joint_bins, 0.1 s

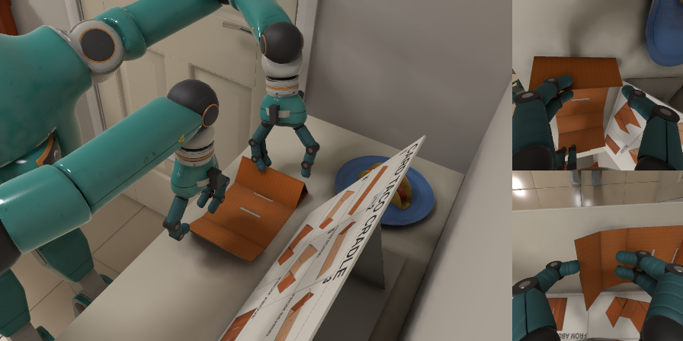R joints 122 19 -72 81 99 -94 -7, 420 129 70, -1 -1 -100, -9 100 -1, 46, tips 0 -32 129, 12 31 131, -12 31 131. L joints 66 103 -36 118 -77 73 45, 459 341 68, 24 -17 -95, 97 13 22, 72, tips 0 45 146, 12 -44 147, -12 -44 147. Torso joints 418. Base. Camera 797 -266 686, -41 61 -68, 81 59 5

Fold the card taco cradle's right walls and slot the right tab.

135 116 127 110 130 119 123 91 128 128 128 128 128 128 128 128 128 128 128 128 128 128 128 128 152 128 128 128 128 128 128 128 128 128 128 128 128 128
